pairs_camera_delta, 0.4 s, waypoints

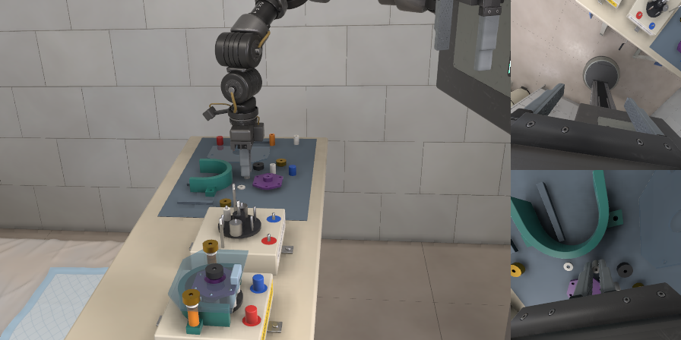R -22 -2 1438, 4 91 42, 14 -42 90, 13. L 292 -169 862, 4 91 42, -18 -41 90, 110. Base. Camera 623, -4 -91 -42

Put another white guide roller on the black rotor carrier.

R: position x=-6 y=-21 z=-42 rotation rx=+0.1 ry=+0.0 rz=+0.0 grip=-13 | L: position x=+0 y=+0 z=+0 | base forward=+0 left=+0 turn_left=+0.0
